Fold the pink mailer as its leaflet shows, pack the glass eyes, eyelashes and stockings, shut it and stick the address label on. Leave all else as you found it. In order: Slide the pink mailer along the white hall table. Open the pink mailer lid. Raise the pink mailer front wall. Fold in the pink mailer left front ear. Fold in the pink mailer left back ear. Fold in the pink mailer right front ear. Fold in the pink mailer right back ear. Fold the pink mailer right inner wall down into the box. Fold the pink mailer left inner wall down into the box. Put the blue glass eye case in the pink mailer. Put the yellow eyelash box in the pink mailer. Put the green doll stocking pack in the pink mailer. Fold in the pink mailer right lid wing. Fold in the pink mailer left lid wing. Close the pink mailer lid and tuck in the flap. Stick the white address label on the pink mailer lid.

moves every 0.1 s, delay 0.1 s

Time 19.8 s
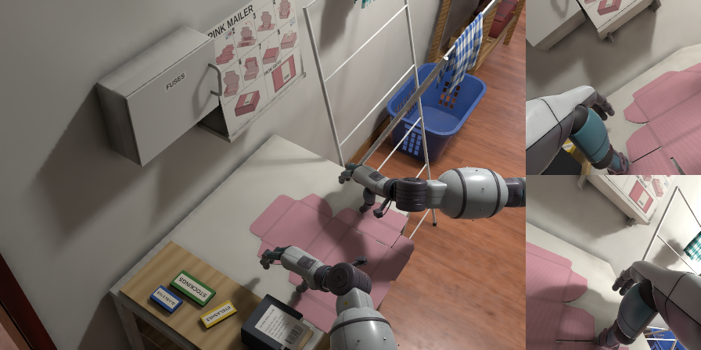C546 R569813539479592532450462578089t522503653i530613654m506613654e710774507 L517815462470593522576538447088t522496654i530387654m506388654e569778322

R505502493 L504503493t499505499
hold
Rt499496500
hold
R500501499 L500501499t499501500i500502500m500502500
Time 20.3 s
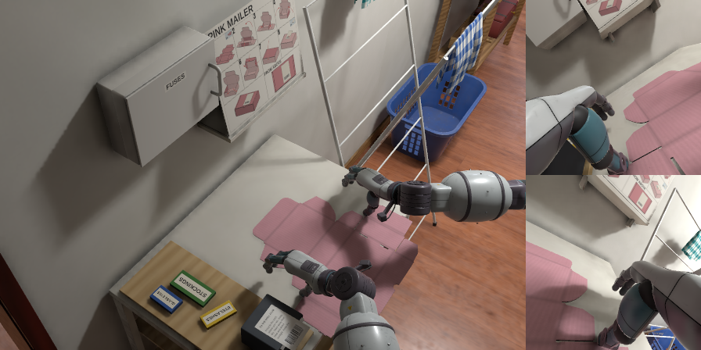C546 R571813536479592532450462578089t522503654i530613654m506613654e713775506 L518815460470593522576537447088t522496653i530387654m506388654e569777318

R499494500t499497499 L499495499t499495500i500506500m500505500
R498483502e498494508 L498487500t500491500i500509500m500508500
R496470504t500501500e496490512 L500481501t500488500i500510500m500510500
R493466503500499499500t500503500 L506483501500500499500t500489500i500510500m500511500
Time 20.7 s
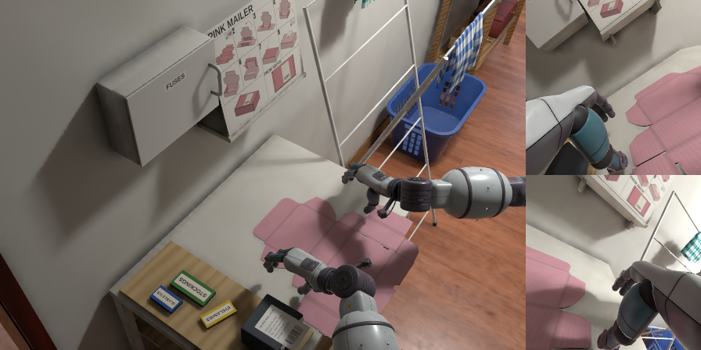C546 R571810537479592532450462578092t521500653i530613654m506613654e712774507 L518812460469593522576538447079t521492653i530393654m506393654e568776318

R484474499498497498500 L516491501499500498500t500489500i500511500m500511500
R474485495497496498500t500502500 L526500502499501498500t500490500i500511500m500511500
R464497491496495496500 L540505504498501497500t500492500i500505500m500505500e512510504
R456505488495494495500 L551508505498500496500t500498500i500504500m500504500e516513507
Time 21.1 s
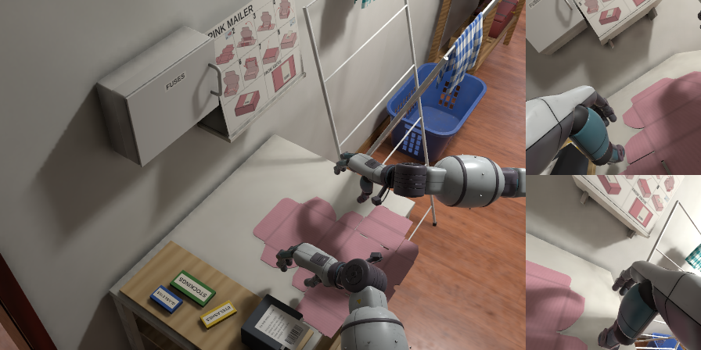C546 R562798536480594528446465577089t521503653i530613654m506613654e705771511 L526808461472594521576535446048t521477653i530408655m506408655e569777318

R447510485494493495500 L558509505498501495500t500498500
R442513483494492495500e443499495 L559509505497501495500i500502500
R438512482493491495500e440494494 L557509505497501495500t501491498i500507499m500504499
R437512482493491494500e439492491 L552508505498501495500t500499500i501500500m499500500
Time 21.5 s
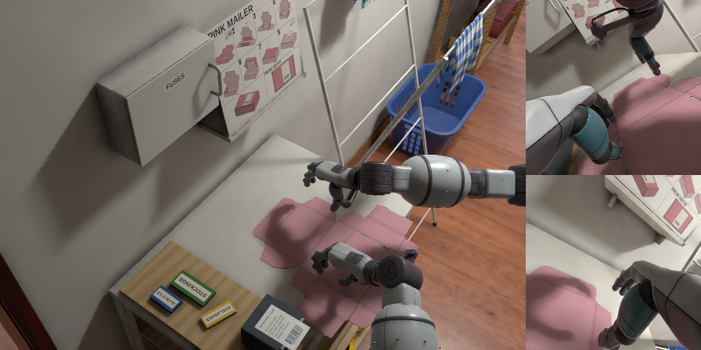C546 R539803528486597518435477573089t521503653i530613654m506613654e682772509 L552811463479596518578528444043t521474653i530411654m506411654e578783322

R437513482493491494500e438489488 L539506504i500499500
R438514481493491495500e439486486 L524504502499500498500m500498501
R440512483493491496500 L511501501499500498500
R445511484494492496500 L503501500i500499500
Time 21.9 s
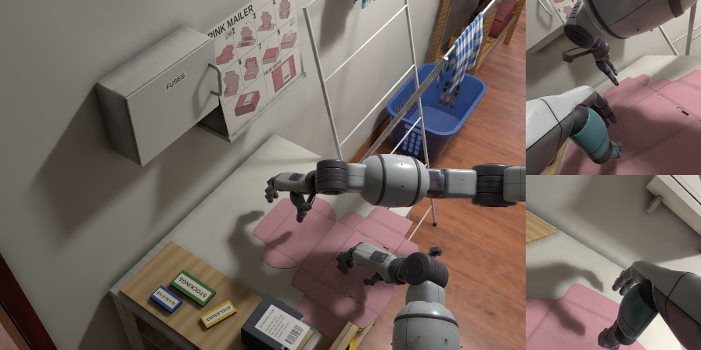C546 R512808520494600506424492565089t521503653i530613654m506613654e654767504 L566813464482597517579524443042t521473653i530412654m506410655e585788326

R459510487496494497500
R474506492498496498500
R489503497
R497501500499500501500 L501500500
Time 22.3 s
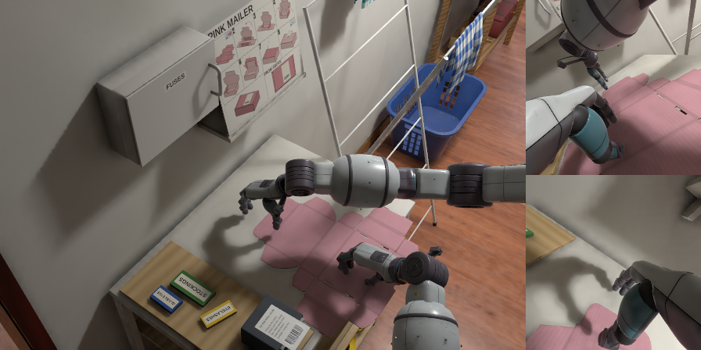C546 R496812515500600501419500558089t521503653i530613654m506613654e634760497 L566813464483597517579523443043t521473653i530411654m506410655e586788326

hold
R500500501500500501500
R500500500
hold
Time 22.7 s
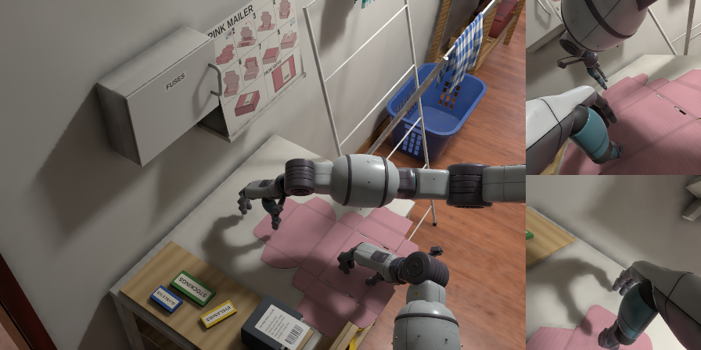C546 R496812515499600500419499559089t521503653i530613654m506613654e634759496 L567813464483597517579523443043t521473653i530411654m506410655e586788326

hold
L500500499
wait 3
Rt506503501i500504500m500501500
Rt537522500i502519496m500513501
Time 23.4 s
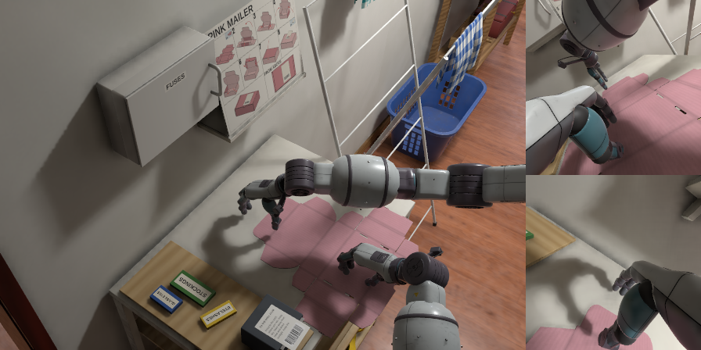C546 R496812515499600500419499559089t521503653i530613654m506613654e634760496 L567813464483597517579523443043t521473653i530411654m506410655e586788326

Rt564554486i504535488m500538497
Rt562582463i507554470m500554487
Rt524593445i506545469m500553477
Rt489573452i504525480m501537476
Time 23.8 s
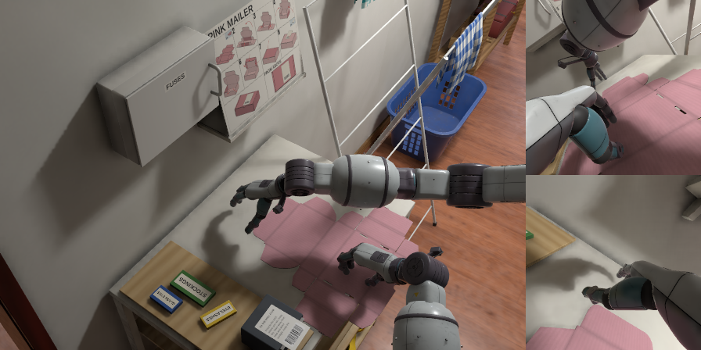C546 R496812515499600500419499559071t595569630i535662634m506661648e634760496 L567813464483597517579523443043t521473653i530411654m506410655e586788326

Rt479541472i501508491m501518486
Rt489513491i500499501m500505495
Rt496502499i498479514m500488509
Rt502497503i497450518m500459519
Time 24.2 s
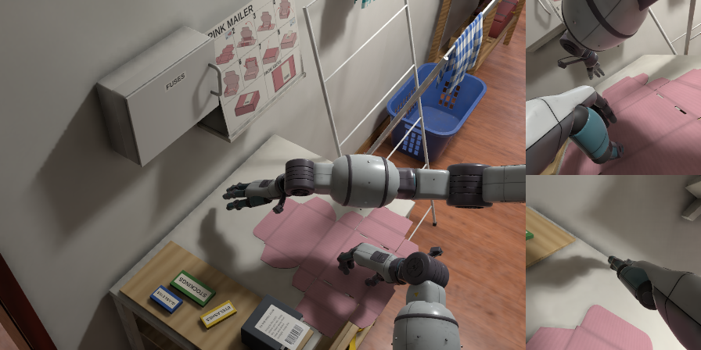C546 R496812515499600500419499559034t578625592i537675622m506686630e634760496 L567813464483597517579523443043t521473653i530411654m506410655e586788326

Rt504494505i497439508m500435512
Rt505494505i498452494m500442499
Rt504496503i499476493m500465493
Rt502498501i499491496
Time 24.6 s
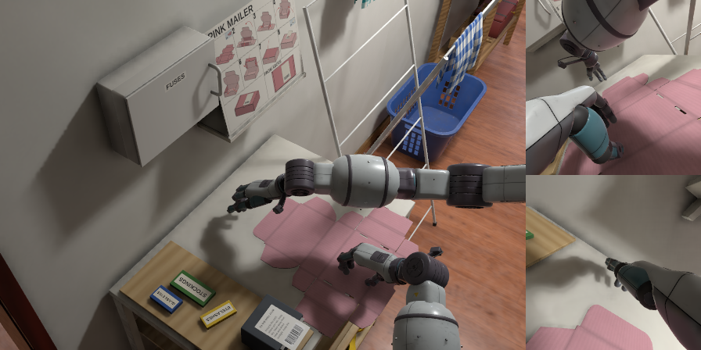C546 R496812515499600500419499559000t582619598i534607632m506616642e634760496 L567813464483597517579523443043t521473653i530411654m506410655e586788326

Ri500496498m500493496
hold
R501505500 L499503500
R502512499 L498509501
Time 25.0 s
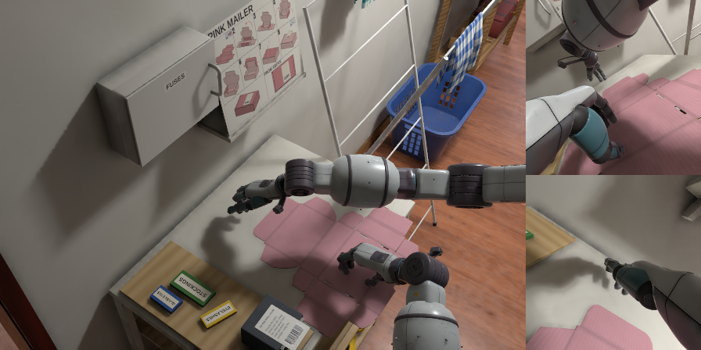C546 R496812515499600500419499559000t583618598i533601630m506605638e634760496 L567814464483597517579523443043t521473653i530411654m506410655e586788326

R505518496 L498513501
R507519494 L498513501
R511516492 L498509501
R515508489 L498506500
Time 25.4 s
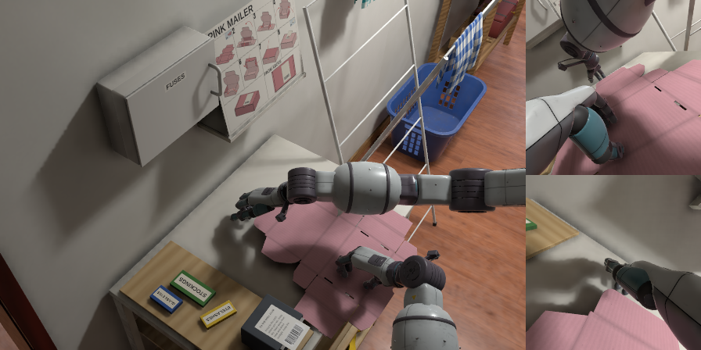C546 R499820513499600500419499559000t583618598i533601630m506605637e636762495 L566818464484597517579523443043t521474653i530411654m506410655e587788325

R517503489e517509504 Lt500499500
R515501489e515507505
R510501493 L498505501499500499500t500499500
R504502496 L497506501497500497500m500501499
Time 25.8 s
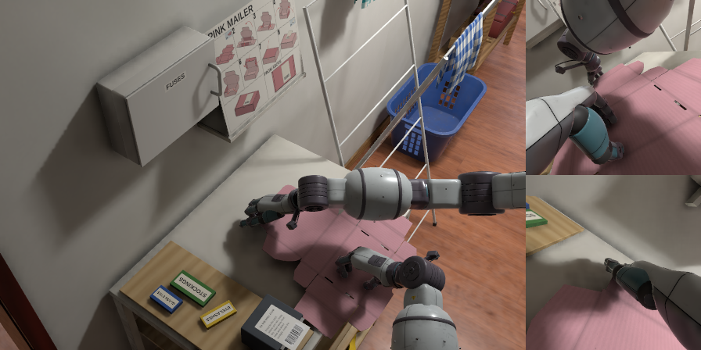C546 R506821508498600500419498559000t583618598i533601630m506605637e643766496 L566818464484597516579523443043t522474653i530411654m506410655e587788325

L496507502495500494500e492498509
L495509503494500491500t500498500e490497513
R499500501 L495510503493500491500m500499500
L497511502494500493500t500495499i500501500m500500501
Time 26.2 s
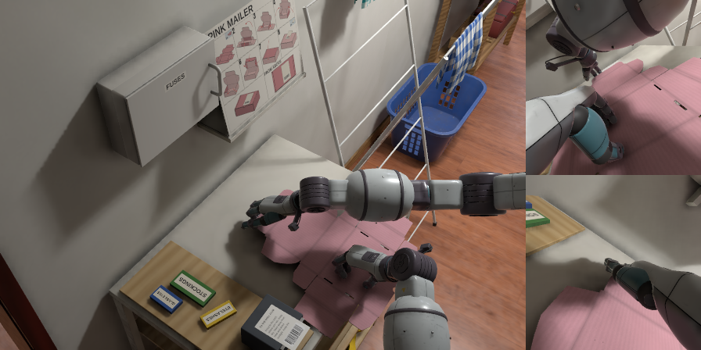C546 R506821508499600500419499559000t583618598i533601630m506605637e644767496 L565819465494599509580510442043t522475653i530411654m506411653e583787329

L498511501496499496500t500491499i500504500m500501501
L498510500498500498500t501488498i500506499m500502500
Ri499500500 L499510500
Lt501490499
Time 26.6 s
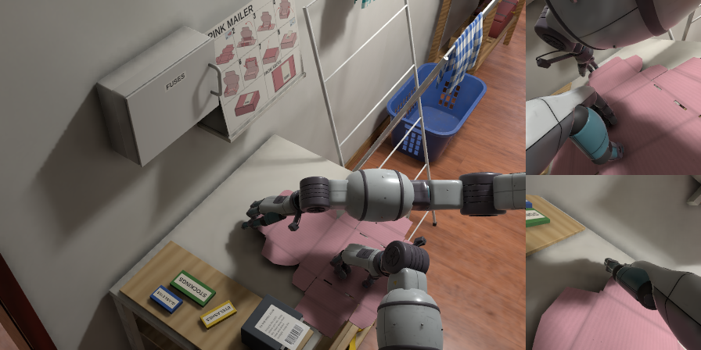C546 R506821508499600500419499559000t583618598i533601630m506605637e644767496 L565819465500600505581502441038t522472653i530415654m506411653e581787333

Lt500494500i500499501
Ri500499500 Lt500497500i500498501m500501501
Lt500498500i500497501
R498501502 Lt500499500
Lt499500500i500496501m500500501
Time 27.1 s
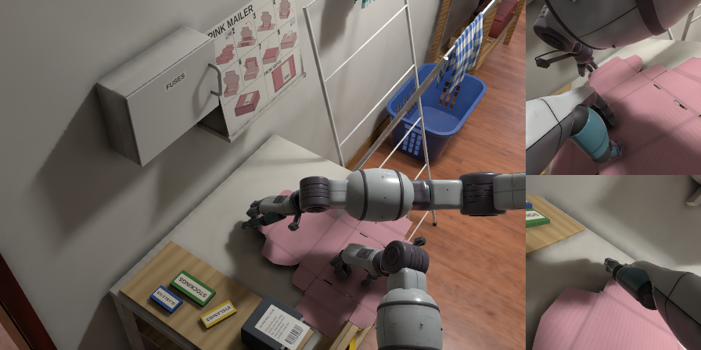C546 R506821508499600500419499559000t583618598i533600630m506605637e644767496 L565819465500600505581503441036t522471653i530416654m506412653e581787333

R498500501 Lt500501500
hold
Li500496501m500499501
R499499500i501500500
R501492499 Lt500501501
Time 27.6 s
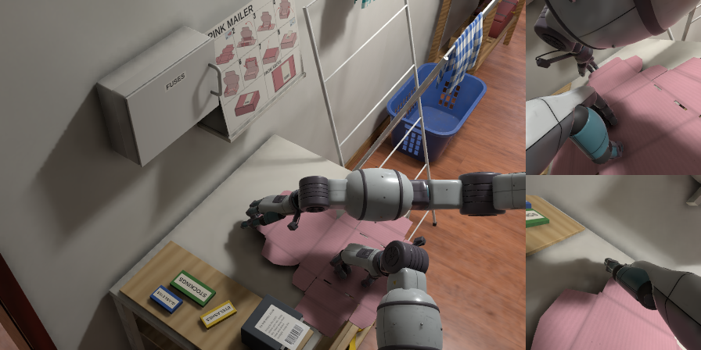C546 R506821508499600500419499559000t583618598i533600630m506605637e644767496 L565819465500600505581503441037t522471653i530415654m506412654e581787333

R503483498
R505473497
R508467495 Li500496500
R510464493
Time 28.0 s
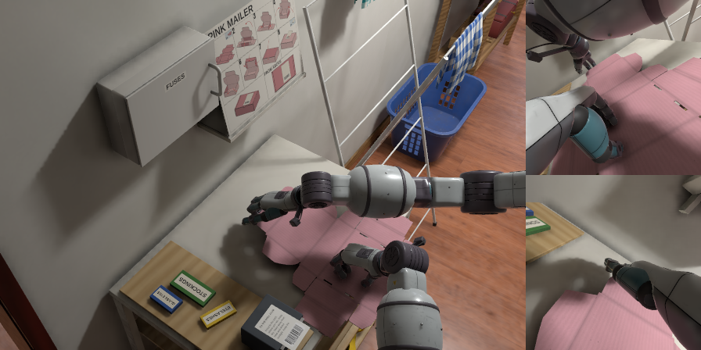C546 R507814507499600500419499559000t583618598i534601630m506605637e645767498 L565819465500600505581503441037t522471653i530415654m506412654e581787333

R511465491i499500500e506495510
R514467489e507495510 Lt500501500
R516468488e507497509
R518470487i500499500
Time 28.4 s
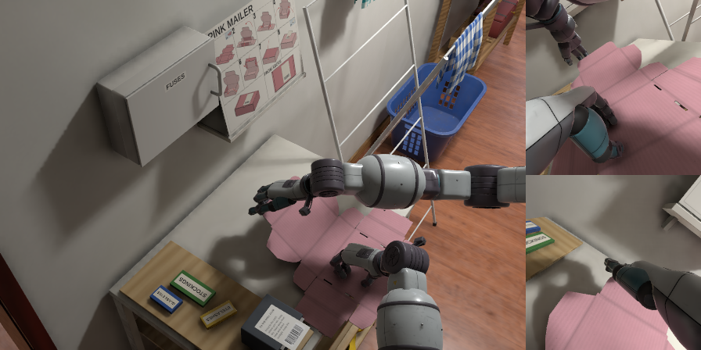C546 R513798503498600500419498559000t583618598i533601630m506605637e648765502 L565819466500600505581503441038t522472653i530414654m506413653e581787333

R520471486
R521473484i500498500
R523476483
R525479482
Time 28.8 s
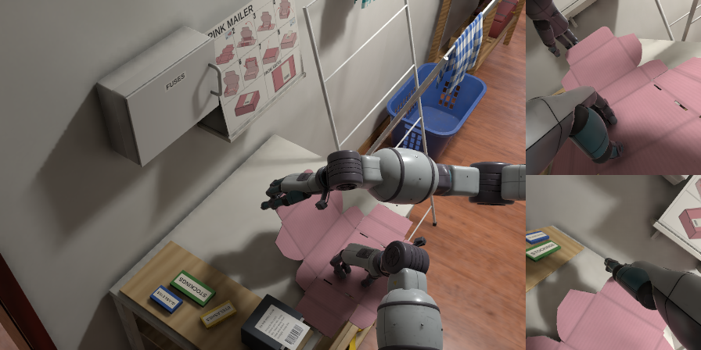C546 R522785496498600500419498559000t583618598i533601630m506605637e653765504 L565819466500600505581503441038t522472653i530414654m506413653e581787333

R526481481
R527484480500500499500i500498500e511502503
R528487479501500500500e513503503
R530491478501500500500e515506501
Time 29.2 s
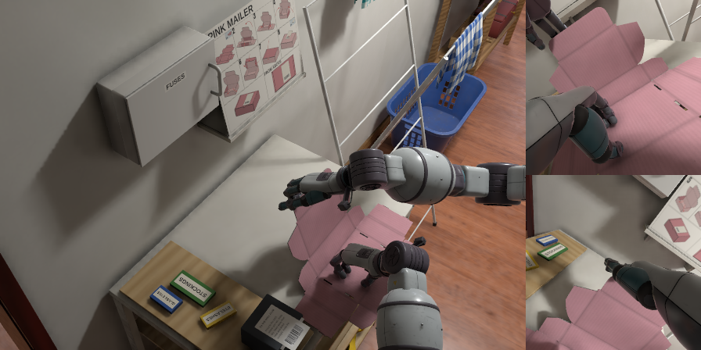C546 R534776487498600500419498559000t583618598i533601630m506605637e658767506 L565819466500600505581503441038t522472653i530414654m506412653e581787333

R531495477501500501500i500499499e516508499
R530496477501500501500e517508498
R530499478501500501500e517508497
R530502478501500501500e518509496
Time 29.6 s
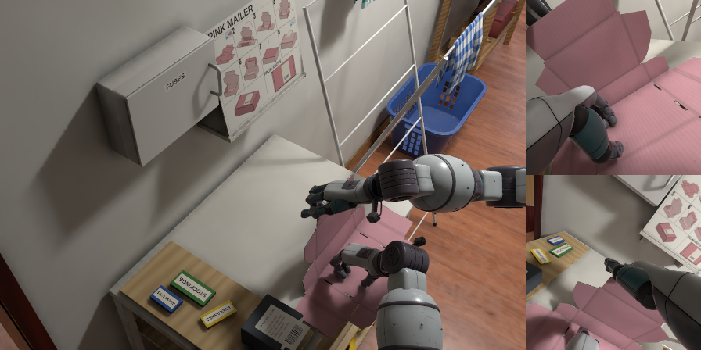C546 R548773478495600503419494559000t583618598i533600629m506605637e666770506 L565819466500600505581503441038t522472653i530414654m506412653e581787333

R530506477501500501500e519510495
R527506480
R521505484501500500500
R508504493i500500501
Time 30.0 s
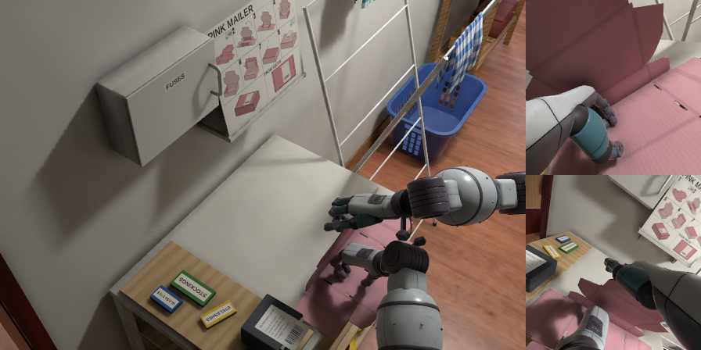C546 R561774468492600505420491559000t583618598i533600629m506605637e675775504 L565819465500600505581503441038t522471653i530413654m506412653e581787333

R495502504
R478501516499500498500
R465501526498500497500e479489506
R457500531e475486508
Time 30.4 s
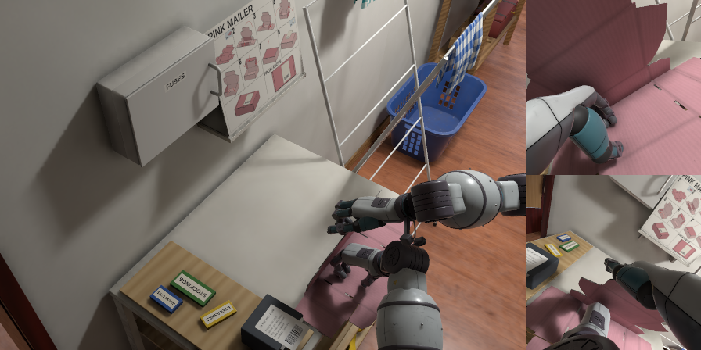C546 R561775467492600505420490559000t584618598i533600630m506605637e674775503 L565819465500600505581503441038t522471653i530413654m506412653e581787333

R455501534498500498500
R456507533498499498500
R456513532498500499500
R458521532499500499500i501500499
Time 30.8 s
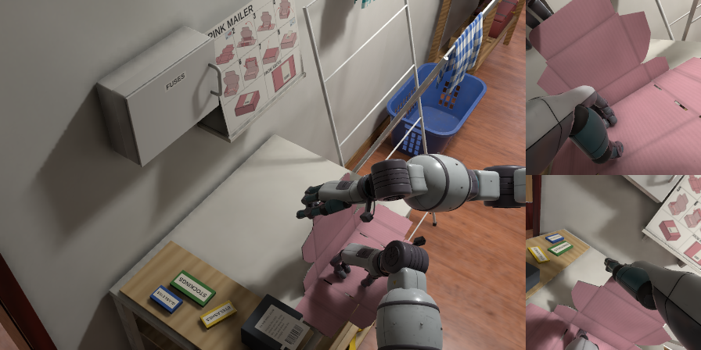C546 R544775480497600502419496559000t583618598i533600630m506605637e662769505 L565819466500600505581503441039t522472653i530413654m506412653e581787333

R460526530499500500500e482493500
R463532528e486495498
R467534525500500501500i499500500e488498495
R477528518
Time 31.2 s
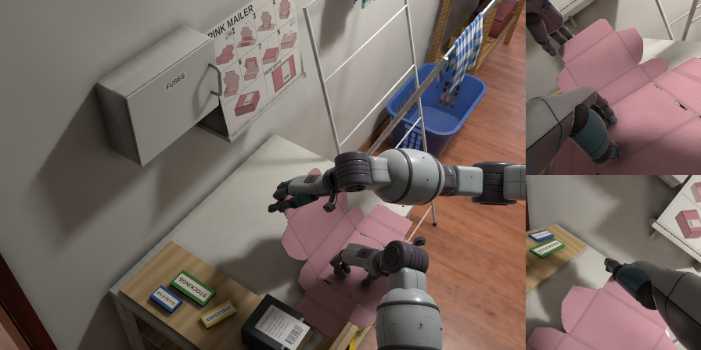C546 R524786495500600500419500559000t583618598i534600629m506605637e653766505 L565819466500600505581502441039t522471653i530412654m506412654e581787333

R485520511
R492511506
hold
hold
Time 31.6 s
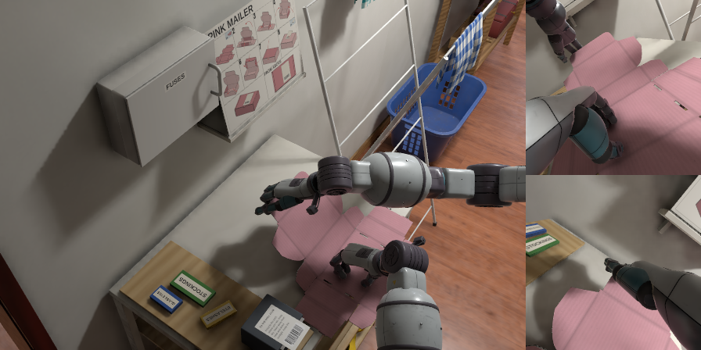C546 R517795500500600500419500559000t583618598i533600629m506605637e650766503 L565819466501600505581502441039t522471653i530412654m506412654e581787333

hold
hold
hold
R499502500
hold
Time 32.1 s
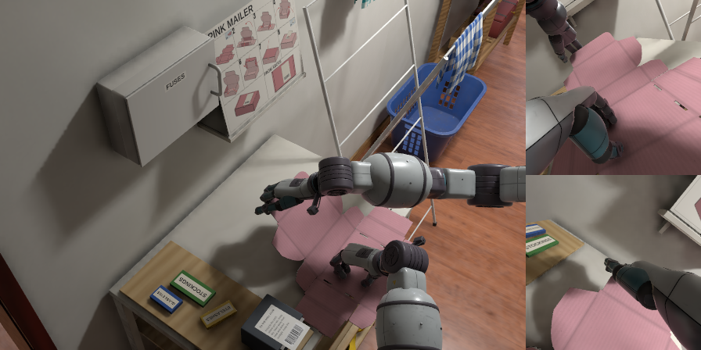C546 R517795500499600500419499559000t583618598i533600629m506605637e650766503 L565819466501600505581502441039t522472653i530412654m506412654e581787333

hold
hold
L499502497t500502501i500498501m500497501
L498493495t500507501i500493501m500493501
L494484493t499512500i500490500m500489500
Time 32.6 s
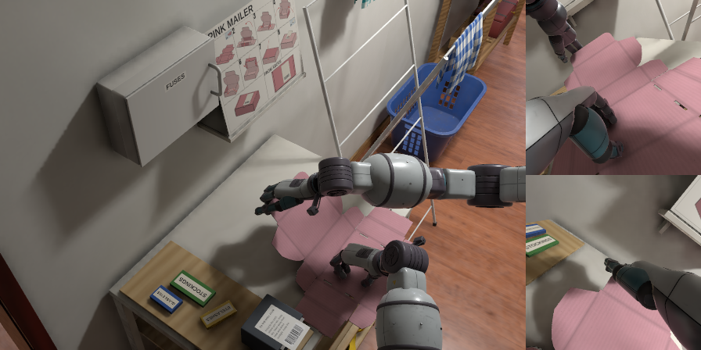C546 R517795500499600500419499559000t583618598i533600629m506605637e650766502 L565819465501600504581502441039t522471653i530411654m506411654e581787333

L490479490501501500500t500512500i500490500m500490500
L485486486501504499500e485487481
L479496481502506499500i500497500e482484471
L468503473503508498500t500501500e480478457
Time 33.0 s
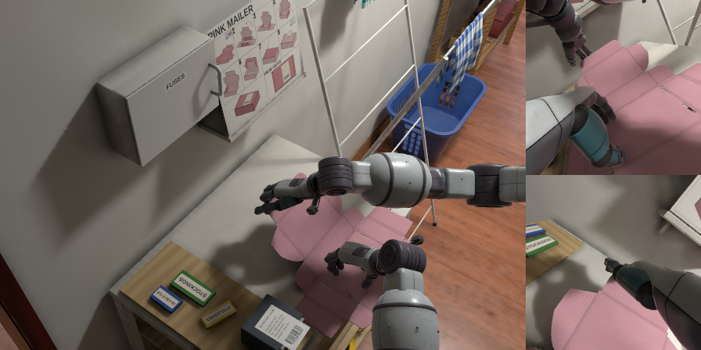C546 R517795500499600500419499559000t583618598i533600629m506605637e650766503 L560812461501600505579503439064t522484654i530400655m506400654e577784328

L459507466504510497500e478471447
L455506463505511496500e477464445
L457507464505511496500e479463450
L467505473504508497500e485470464
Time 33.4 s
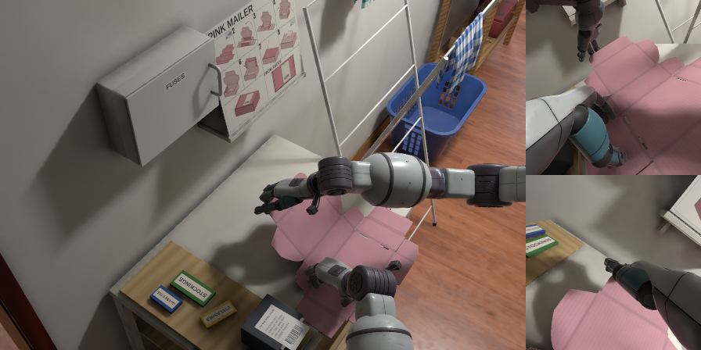C546 R516795500499600500419499559000t583618598i533600629m506605637e650766503 L544813448505599510570504428066t522485654i530399655m506399654e568772308

L479503483503505498500
L490501492
hold
hold
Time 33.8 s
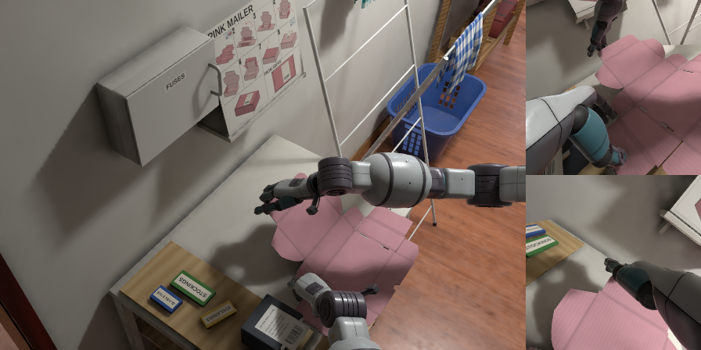C546 R516795500499600500419499559000t583618598i533600629m506605637e650766502 L535815439509599514563505423066t522485654i530399655m506399654e563763297

hold
L501505500
L501510500
L502514500
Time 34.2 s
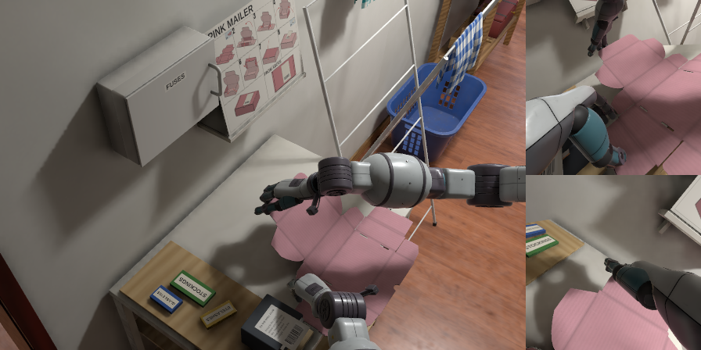C546 R516795500499600500419499559000t583618598i533600629m506605637e650766502 L535815439509599514563505423066t522485654i530399655m506399654e564763297

R501500499 L501514500
R505495496 L501514499
R510489493 L501516498
R515483489 L501516499
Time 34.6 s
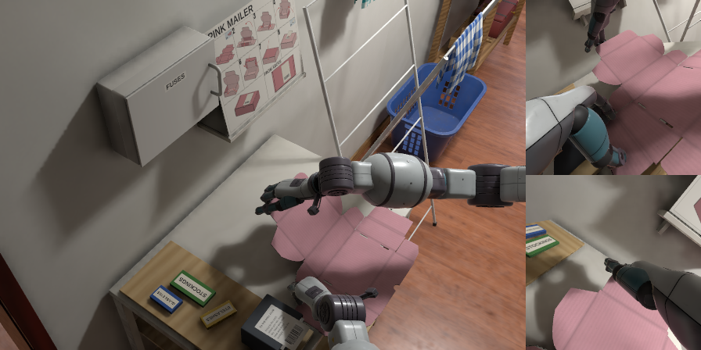C546 R518794499499600500419499559000t583618598i533600629m506605637e651766503 L535819440509599513563505423066t522486653i530399655m506399654e565764298

R519478486 L501516499501500501500
R522477483500500500500
R524478482e512502506
R525480481501500500500e512502506
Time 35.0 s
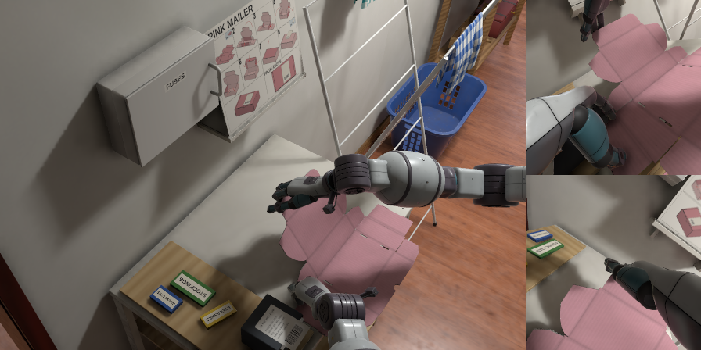C546 R526785493498600501419498559000t583618598i533600629m506605637e656767504 L535819439509599512563503423065t522485653i530399655m506399654e564764298

R526482480e512503504 Lt499501501m500500501
R527485479500500500500i501500500e512505502
R526485479501500501500
R527489479 Lt499502500
